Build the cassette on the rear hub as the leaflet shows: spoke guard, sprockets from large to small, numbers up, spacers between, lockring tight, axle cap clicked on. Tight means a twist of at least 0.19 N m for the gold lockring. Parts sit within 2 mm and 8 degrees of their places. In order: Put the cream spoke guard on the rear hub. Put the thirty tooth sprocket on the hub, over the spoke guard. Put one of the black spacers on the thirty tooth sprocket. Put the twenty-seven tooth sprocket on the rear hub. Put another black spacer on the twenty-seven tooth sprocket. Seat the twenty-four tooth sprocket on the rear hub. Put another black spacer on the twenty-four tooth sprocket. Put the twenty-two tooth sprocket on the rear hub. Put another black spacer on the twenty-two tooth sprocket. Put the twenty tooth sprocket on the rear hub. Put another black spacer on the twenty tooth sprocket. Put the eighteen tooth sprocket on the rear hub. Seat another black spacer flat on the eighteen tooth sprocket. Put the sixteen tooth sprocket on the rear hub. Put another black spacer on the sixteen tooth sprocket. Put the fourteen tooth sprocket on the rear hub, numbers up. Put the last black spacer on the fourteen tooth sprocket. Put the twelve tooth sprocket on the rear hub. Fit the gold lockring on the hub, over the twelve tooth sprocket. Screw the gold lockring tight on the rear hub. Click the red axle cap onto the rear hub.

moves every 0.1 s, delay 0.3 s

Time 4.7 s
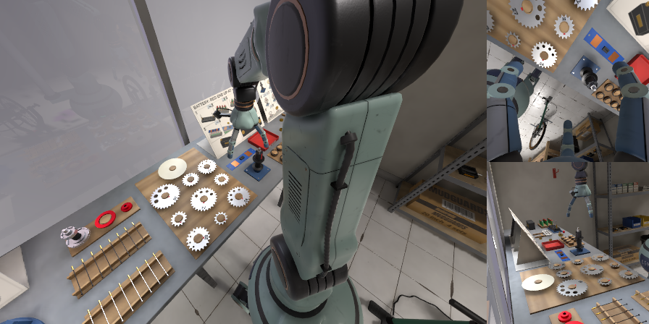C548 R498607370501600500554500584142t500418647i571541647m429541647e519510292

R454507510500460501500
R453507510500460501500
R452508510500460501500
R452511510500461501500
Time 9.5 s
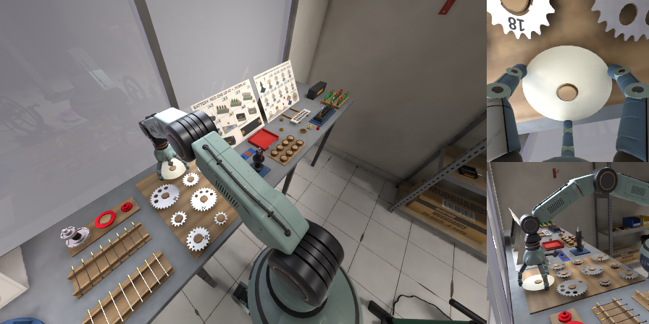C548 R409664386499600499400499493131t500426647i563536647m436537647e469567332

R500497500
R500498500
R500496500
R501487500
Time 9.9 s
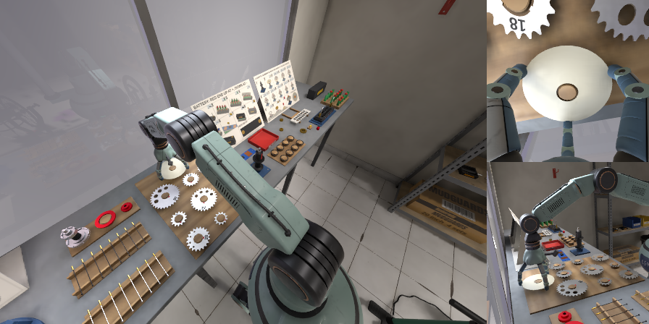C548 R410663386499600499400499493131t500426647i563537647m436537647e469567332

R504478500
R515470500
R526464500
R535462500
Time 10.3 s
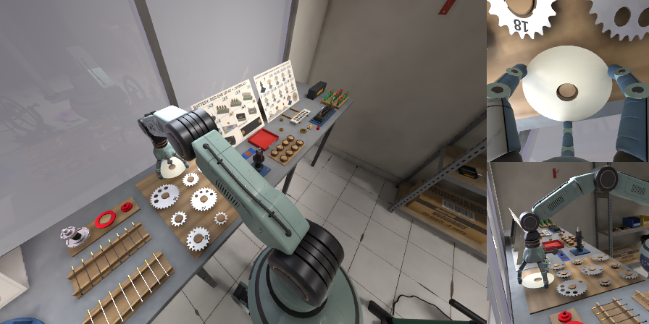C548 R410660386499600499400499493131t500426647i563537647m436537647e469565331

R539463499
R542463500
R542466500
R545470500
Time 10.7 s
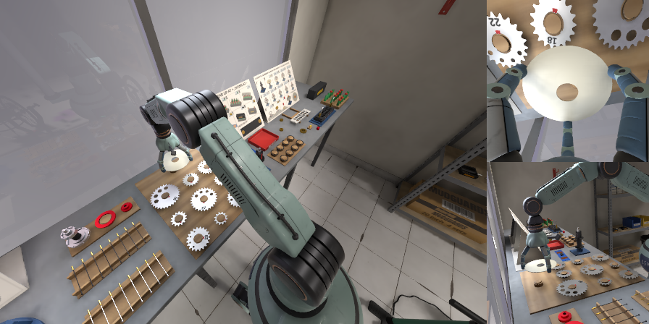C548 R419646386499600500400499493131t500426647i563537647m436537647e477551328

R548474500
R550480500
R552484500
R553489500
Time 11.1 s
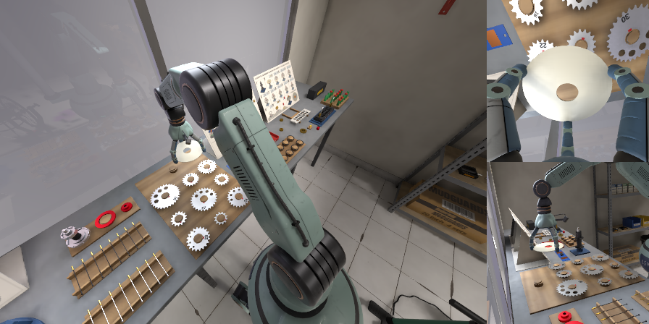C548 R438631386498600500400498493131t500426647i563537647m436537647e489535323

R553493500
R554496500
R555498500
R555500500t500504501i494496502m507497502
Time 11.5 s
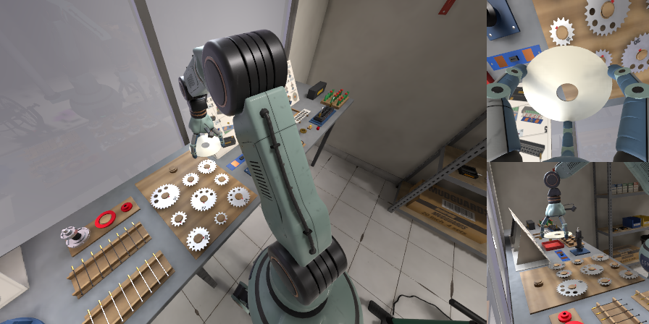C548 R464623386498600500400498493131t500426647i563537647m436537647e504523316

R555500500
R555500500
R554501500
R552502500
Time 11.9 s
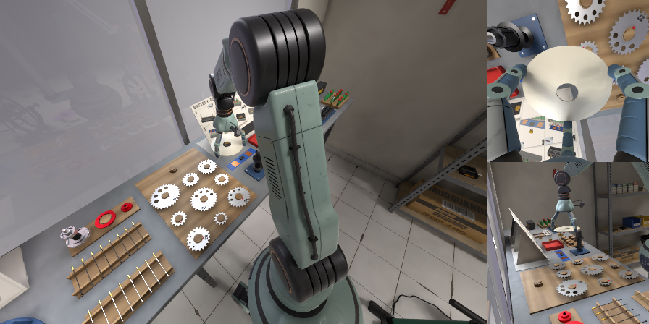C548 R484623386498600499400498493131t500426647i563537647m436537647e511520313

R548505500
R534510500
R518513500
R507509501m506495502
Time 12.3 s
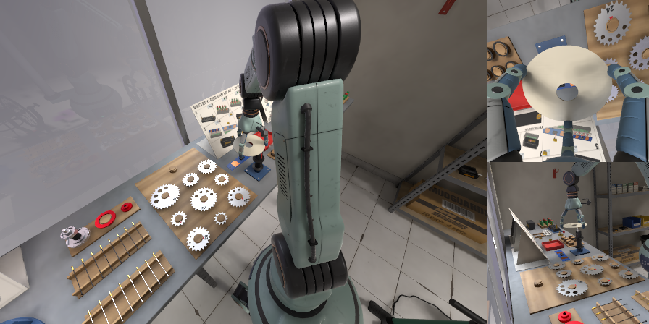C548 R508623386498600499400498493131t500425647i564536647m437537647e518517311

hold
R500500500500501499500
hold
hold
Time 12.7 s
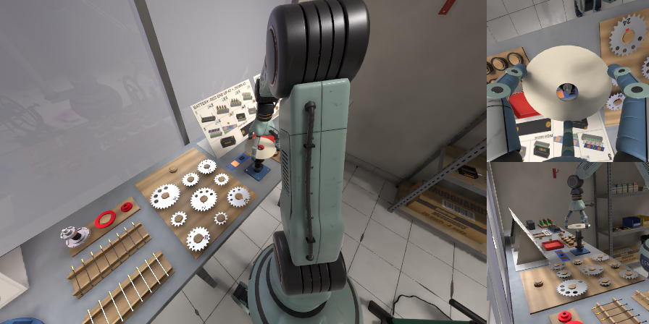C548 R518627386499600499400499493131t500425647i563536647m436537647e521517313

R498505501
R496510502
R497513502
R499513501
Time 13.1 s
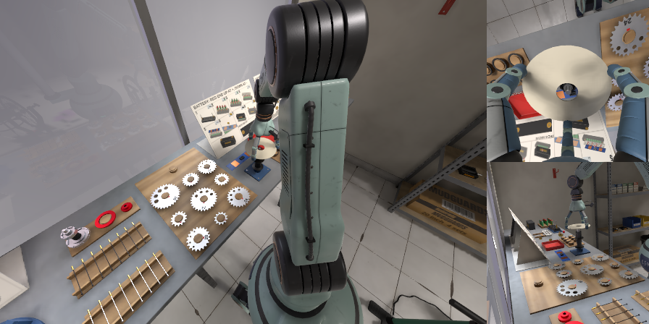C548 R518628386500600499400500494131t500425647i563536647m436536647e521518314

R500508500
hold
hold
hold
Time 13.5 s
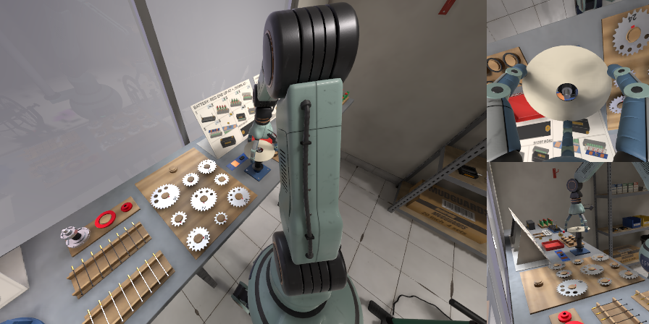C548 R517633387500600499400500494131t500425647i563536647m436536647e520519316

hold
R500501501
R500503501
R500505500
R500506499
R500505500
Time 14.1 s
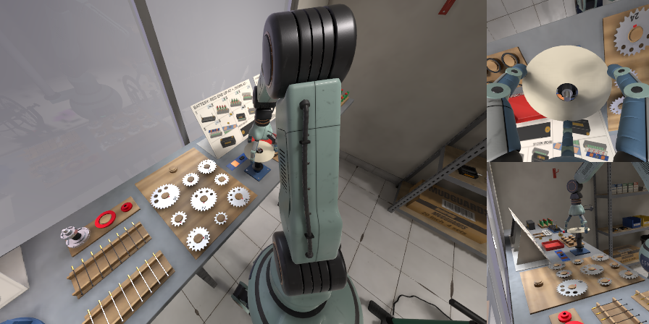C548 R517633387500600499400500494131t500425647i563536647m436536647e520519317

R500505500
R500505500
R500505500
R500505500
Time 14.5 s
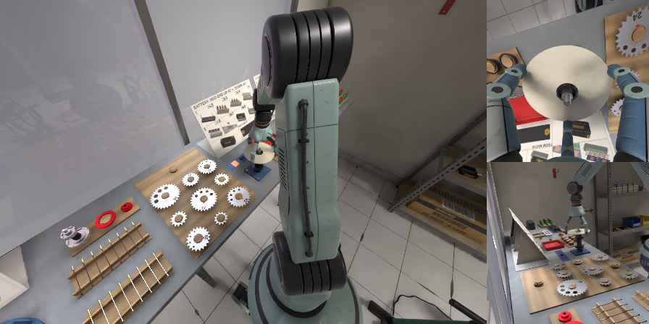C548 R517636387500600499400500494131t500425647i563536647m436536647e520520318

R500505500
R500505500
R500505500
R500505500
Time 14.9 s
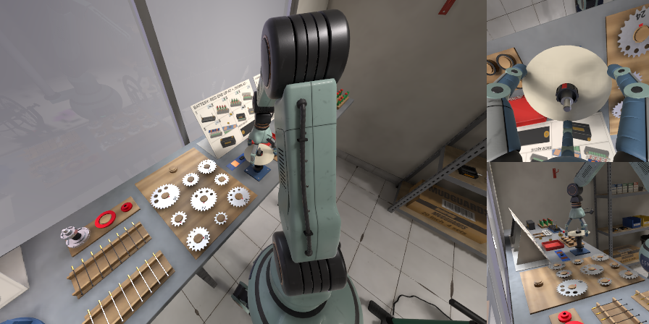C548 R517638387500600499400500494131t500425647i563536647m436536647e520521319

R500506500
R500506500
R500505500
R500505500
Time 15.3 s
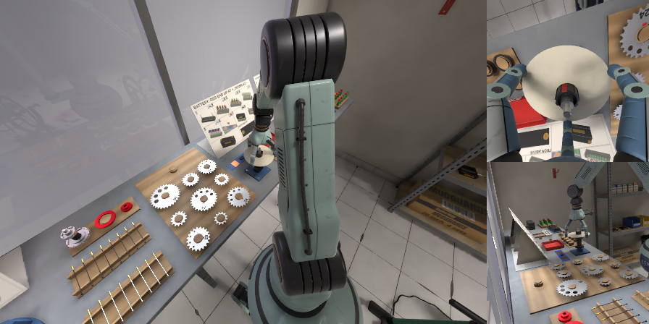C548 R517641387500600499400500494131t500425647i563536647m436536647e520522321

R500505500
R500505500
R500503500
hold
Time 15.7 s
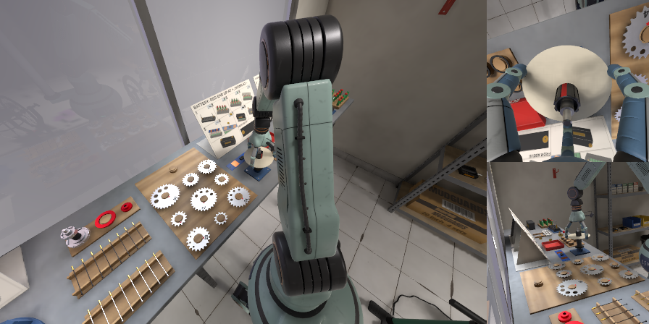C548 R517643387500600499400500494131t500425647i563536647m436536647e520522322

hold
Rt500502501i497498501m503498501
Rt500501500i501500500m501500500
Rt500498500i502501500m498501500
Rt500496500i504502500m496502500
Rt500495501i506504500m494504500
Rt500495500m495503500
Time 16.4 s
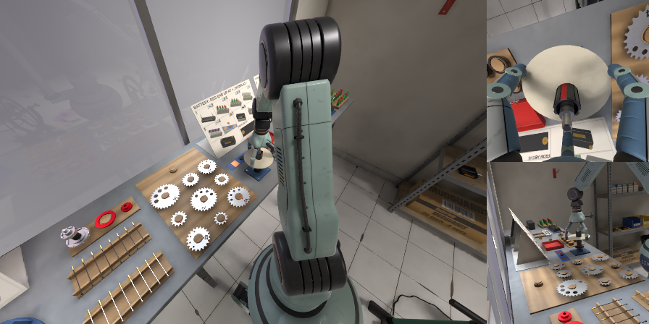C548 R517644387500600499400500494133t500424647i564536647m436537647e520523322

Rm497502500
hold
hold
hold
R500498500
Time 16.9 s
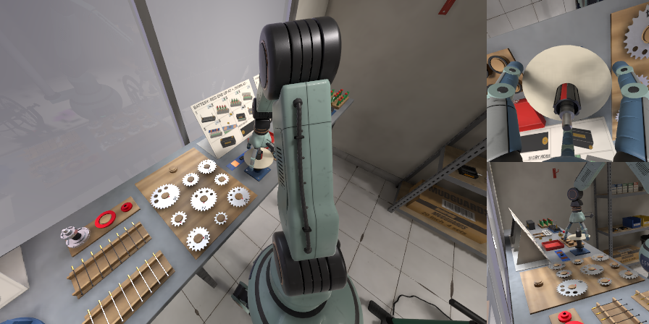C548 R517644387500600499400500494142t500418647i571541647m429541647e520523322

R500495500
R500487500
R500477500
R500469500
R500464500
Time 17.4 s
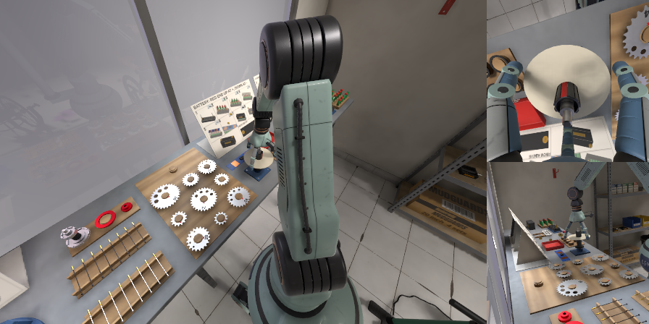C548 R517642387500600499400500494142t500418647i571541647m429541647e520522322

R500467500
R500477500
R500487501
R500495500
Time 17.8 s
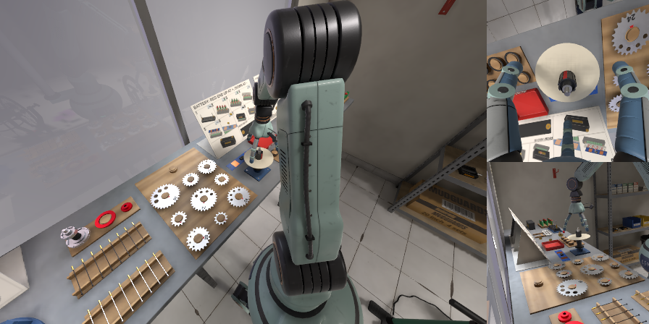C548 R517628387500600500400500494142t500418647i571541647m429541647e520518315

hold
hold
R490500497t500505500i496498500m504498500
R478500492
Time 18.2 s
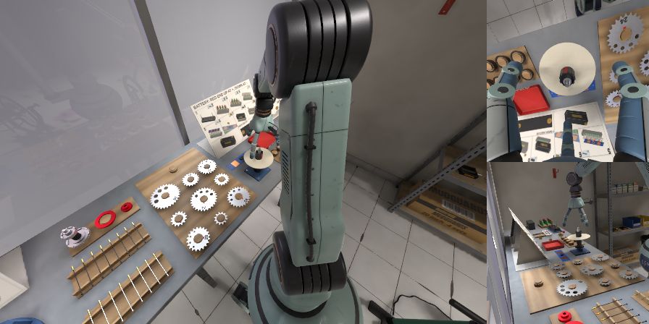C548 R517623387500600499400500494142t500418647i571541647m429541647e521517312

R465500487t500505500m504498500
R457500483500501500500t500501500m501500500
R452500482t500504501i495497502m505497502
R451500482500501501500t500501500i498499500m501499500
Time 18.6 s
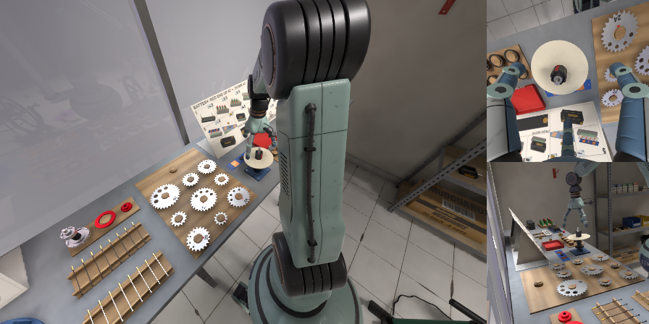C548 R509623384500600499400500494139t500423647i567538647m433538647e518516310

R450500481500501501500t500502501i496498501m504498501
R451500481500502501500t500500499i501501498m499501498
R450500482t500502500i498499500m502499500
R450500482500501501500t500499499i502501499m498501499
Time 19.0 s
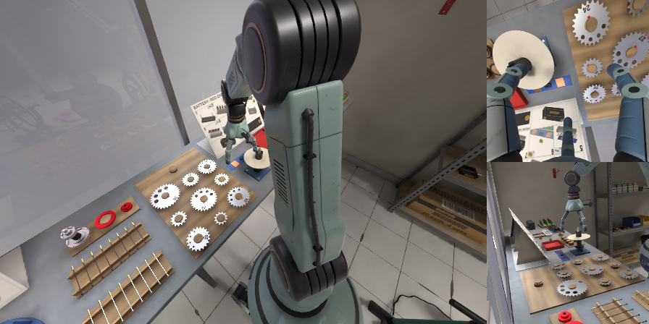C548 R490623377500600500400500496133t500425647i564537648m436537648e514515306

R451502481500502501500
R451503482
R452507482499501500500
R451511482499502500500
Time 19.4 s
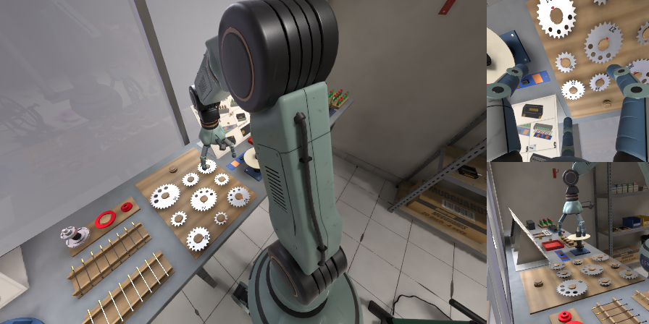C548 R468623368500600500400500498132t500426647i564537647m436537647e508516304

R453515483
R455518483500501501500
R457523484500501501500
R458528484500501501500
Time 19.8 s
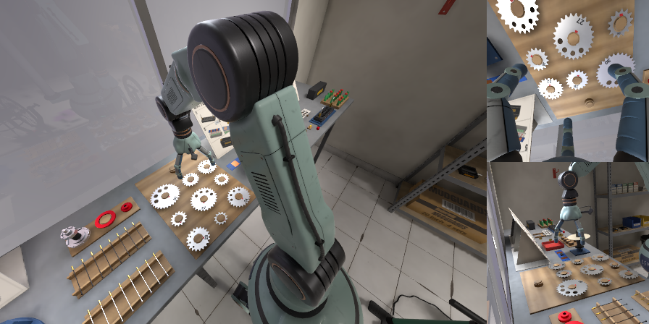C548 R447627360501600500400501501135t500424647i565537647m435538647e500520305

R459531485500502502500
R461532486
R464534487
R468535488
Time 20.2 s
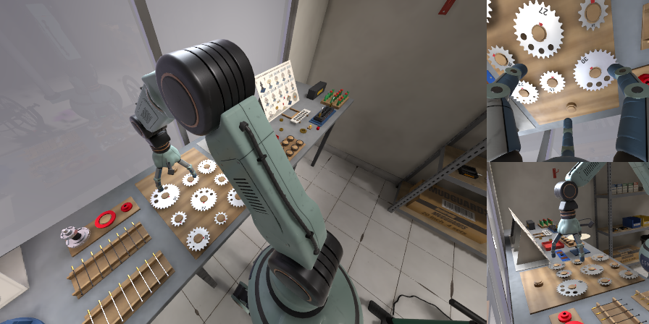C548 R428638353501600500400501503135t500424647i565537647m435538647e488527308

R479530492
R491523497
R497512499
hold
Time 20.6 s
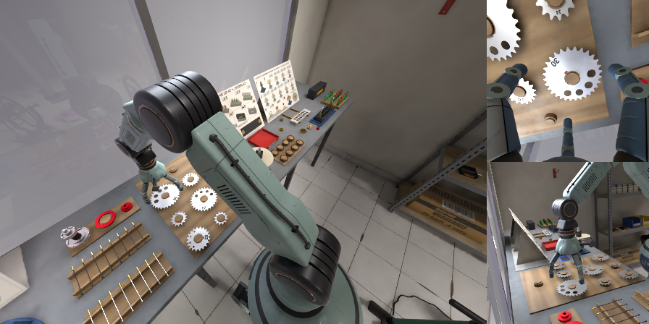C548 R414652347500600500400500504135t500424647i565537647m435538647e475537310

R501500500500501500500
hold
R500500500500500500500
R500501500
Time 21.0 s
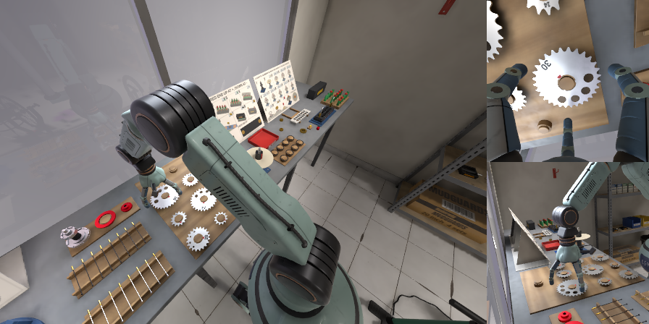C548 R412657347499600500400499504135t500424647i565537647m435538647e472541311

R500507500
R501514500
R501516500500499500500
R501514500
R500509499
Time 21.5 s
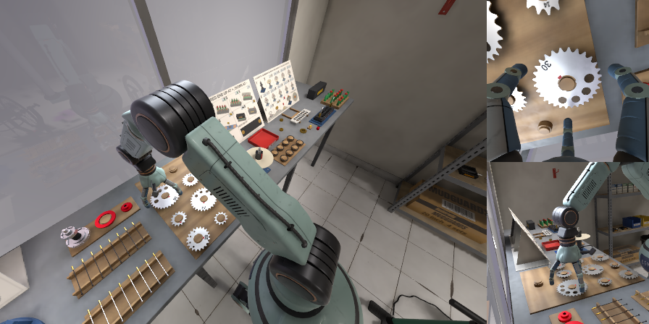C548 R412658347500600500400500504135t500424647i565537647m435538647e471542312

hold
hold
hold
Rt500506500i496498500m504498500
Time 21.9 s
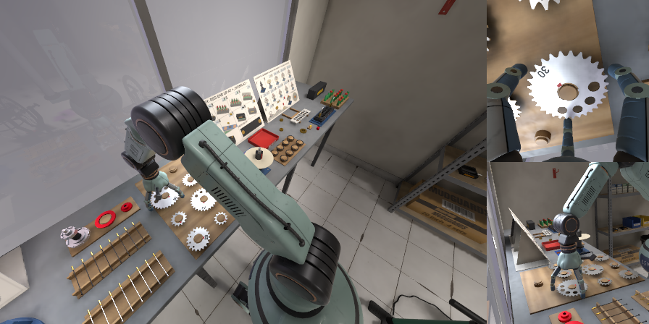C548 R413664347500600500400500503135t500424647i565537647m435538647e469544313

hold
Ri496498500
Rt500502500i496498500m503498500
Rm503498500
Rt500499500i496498500m503498500
Rt500497500i501500500m503498500
Rt500501500i498499500m502499500
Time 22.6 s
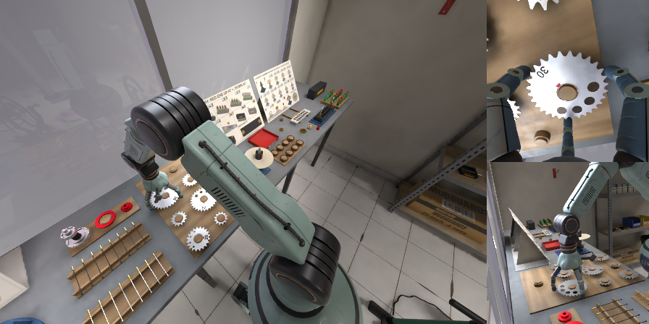C548 R412664347500600500400500503123t500430647i560535647m440535647e469544313

Rt500506501i494496501m506497501
Ri493496501m506497501
Rt500506501i492496501m507496501
hold
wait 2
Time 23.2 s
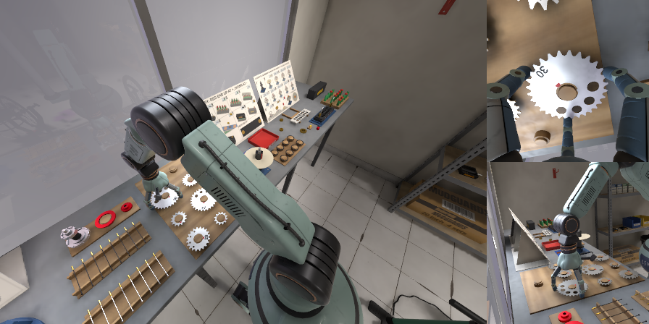C548 R412664346500600500400500503120t500431647i558533647m442533647e469544313

R500499501
R499498501
R499497500
R500497500
R500497500
R500497500
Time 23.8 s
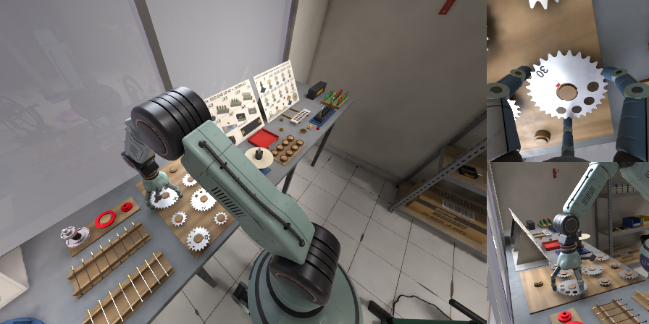C548 R412663347500600500400500503119t500431647i558534647m442533647e470544313

hold
R500498500
R500499500
hold
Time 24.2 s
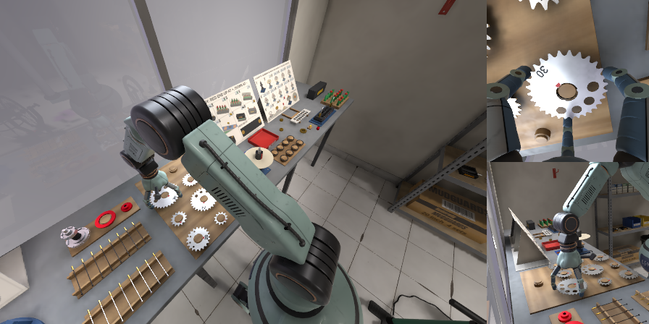C548 R412662347500600500400500503119t500431647i558534647m442533647e470544312

hold
hold
R501488500
R504476501
R514468505500502500500
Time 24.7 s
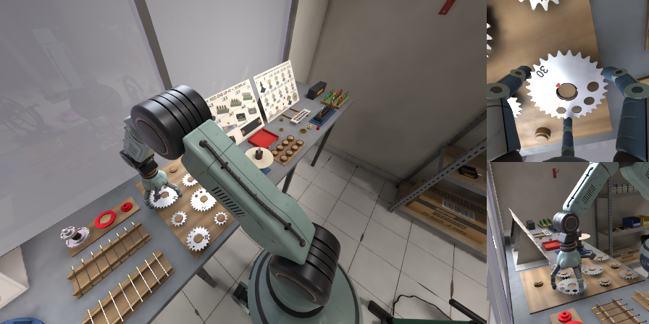C548 R412662347500600500400500503119t500431647i558534647m442533647e470544312

R525464509500503500500
R533462512500504499500
R537462514500505499500
R540464515500506499500
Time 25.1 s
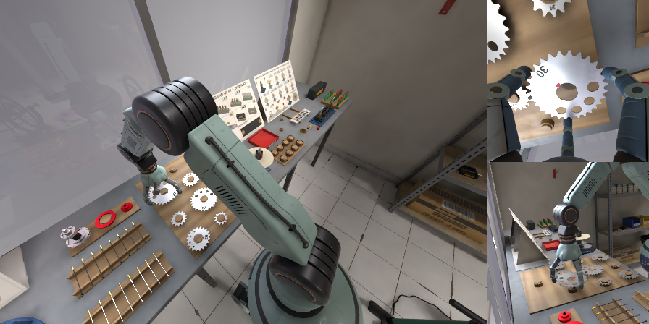C548 R416652348499600500400499505119t500431647i558534647m442533647e477535310

R541466515500506500500
R543469516500506500500
R545474517500506499500
R548480519499506499500
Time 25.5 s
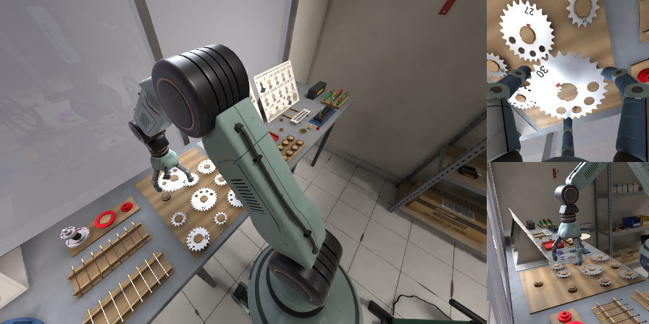C548 R433636354499600500401499513119t500431647i558534647m442533647e491524307

R549484519499507499500
R550489519500507499500m507497501
R551493519500506499500
R551497519500506499500
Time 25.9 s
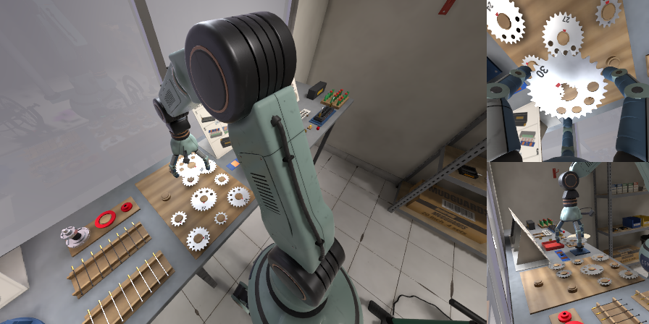C548 R450626361499600500402499520119t500431647i558534647m442533647e500519305

R552499520500507499500
R551500520500506499500
R552500520500506499500
R552500519500506499500
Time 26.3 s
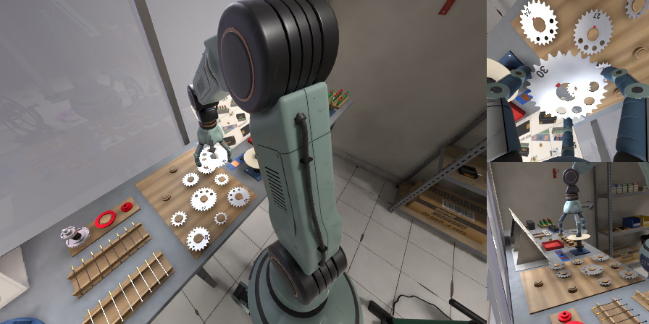C548 R475623370499600499405499531119t500431647i558534647m442533647e511515304

R551500519501505499500
R551501520501505499500
R548504519500505499500
R537511514
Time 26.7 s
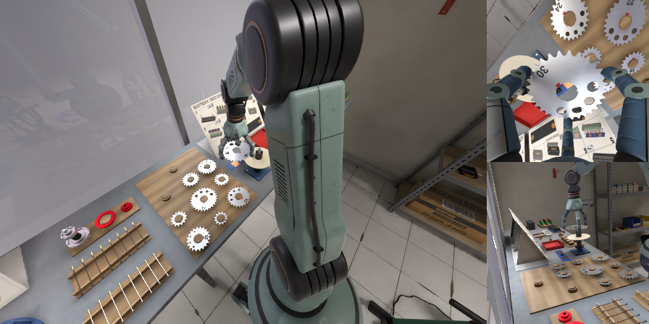C548 R495623378499600499408499539119t500431647i558534647m442533647e515515306

R524517509
R512521505
R503522502
R500513500
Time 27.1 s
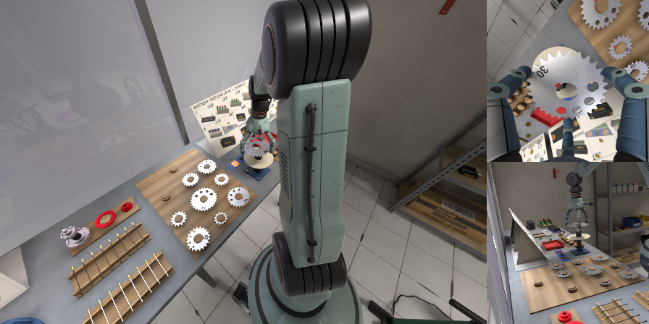C548 R515625385499600499410499544119t500431647i558534647m442533647e520517311

hold
hold
R499500500
hold
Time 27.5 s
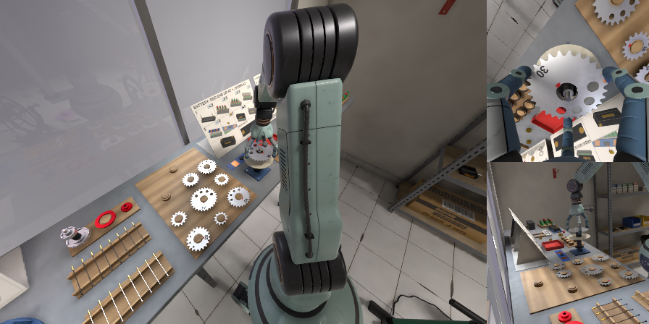C548 R518633386500600499410500544119t500431647i558534647m443533647e520519316

R499500501
R498500502
R498502501500501500500
R500504500
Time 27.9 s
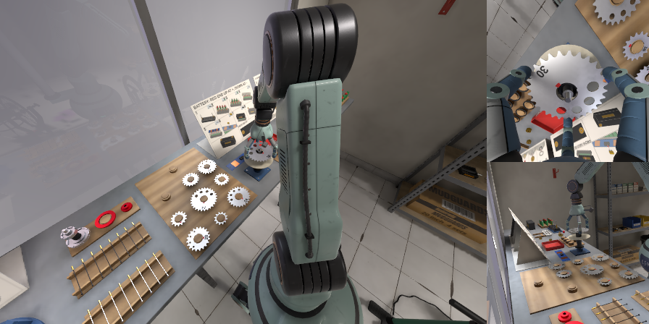C548 R518633387500600500410500544119t500431647i558534647m443533647e520519316

R500505500
R500505500
R500505500
R500505500
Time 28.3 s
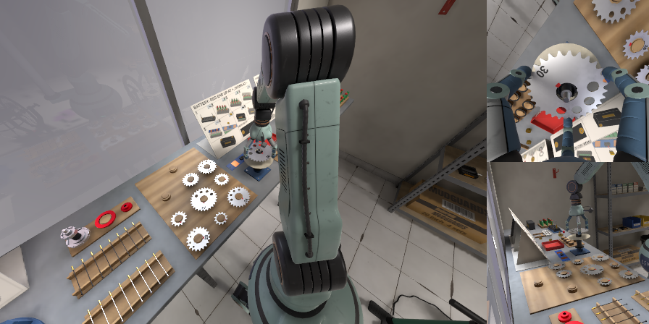C548 R517634387500600500411500545119t500431647i558534647m443533647e520520317

R500505500
R500505500
R500504500
R500504500
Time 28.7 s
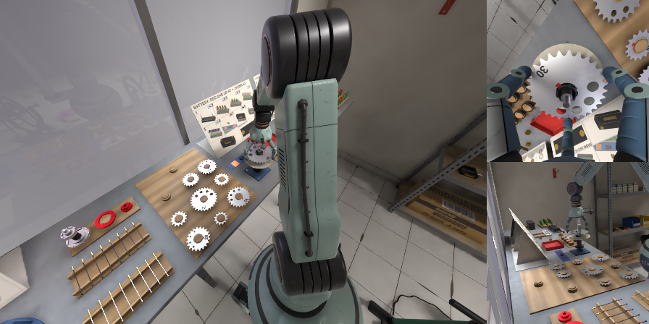C548 R517636387500600500411500545119t500431647i558534647m443533647e520520318

R500505500
R500505500
R500505500
R500504500
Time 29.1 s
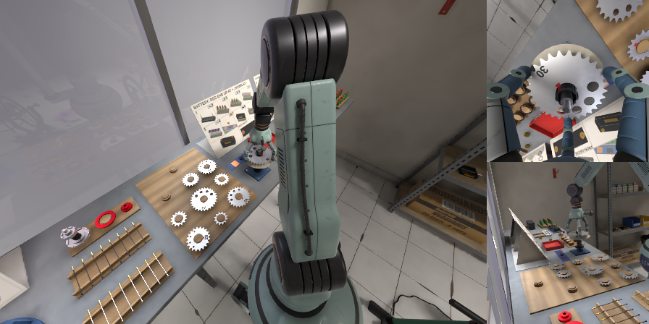C548 R517639387500600500411500545119t500431647i558534647m443533647e520521320

R500502500
hold
hold
R500500500t500503500i496498500m503498500
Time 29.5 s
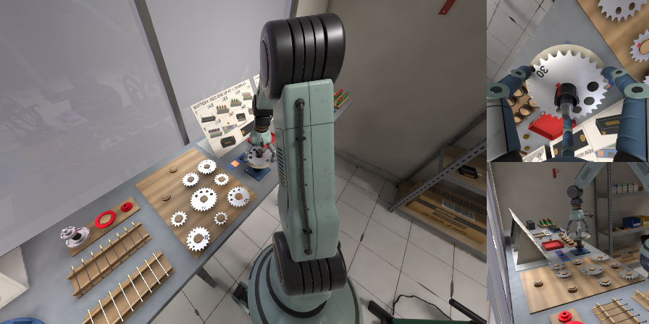C548 R517641387500600500411500545119t500431647i558534647m443533647e520522321

Rt500499500i500500501m500499500
Rt500498500i502501500m498501500
Rt500496500i504502500m497502500
Rt500495500i505503500m494504500
Rt500497500
Rm497502500
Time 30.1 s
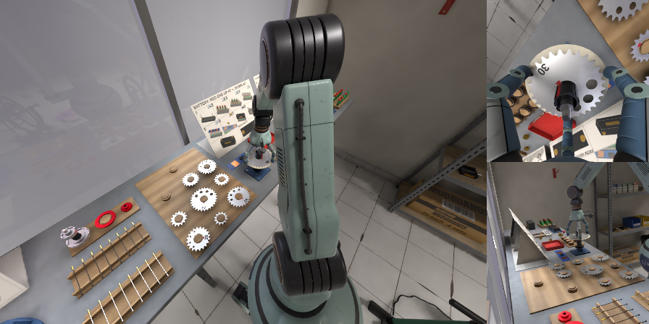C548 R517641387500600500411500545122t500429647i559534647m441534647e520522321

hold
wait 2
R500497500
R500491500
R500480500
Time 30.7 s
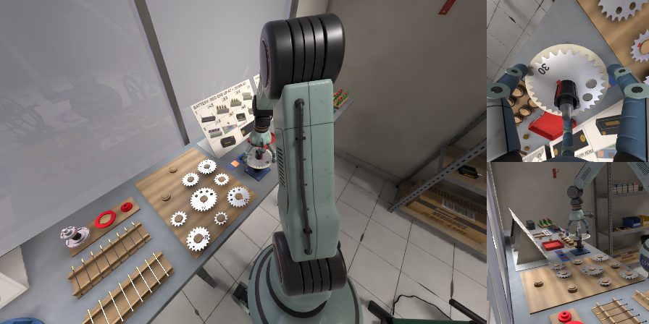C548 R517641387500600500411500545133t500425647i564537647m436537647e520522321

R500467500
R500463500
R500469500
R500480500
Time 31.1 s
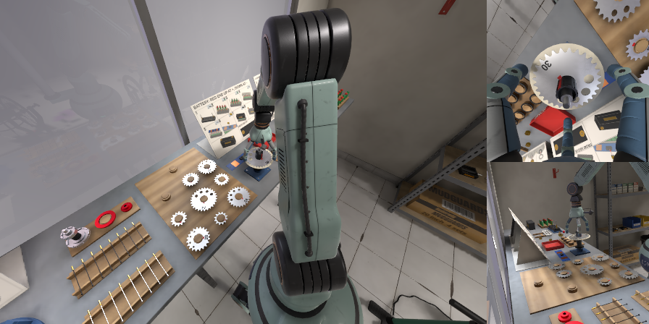C548 R517635387500600500411500545132t500425647i564537647m436537647e520520318

hold
R500499500
hold
hold
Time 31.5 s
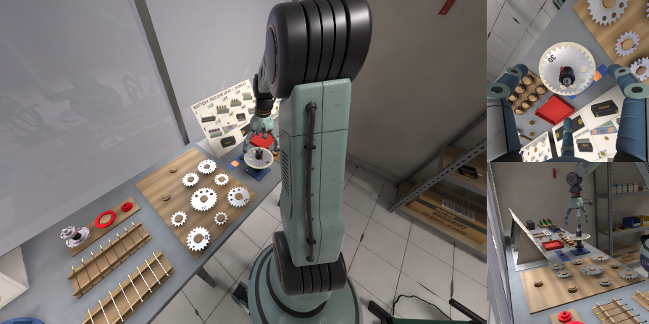C548 R517623387500600500411500545132t500425647i564537647m436537647e521517312

Ri501500500m499500500
Rt500498500i502501500m498501500
Rt500495500i505503500m495502500
Rt500494500i506503500m494503500
Rt500495500i505503500
Ri502501500
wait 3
R508500509500498500500t500512500i490494500m510494500
R516500518500495500500
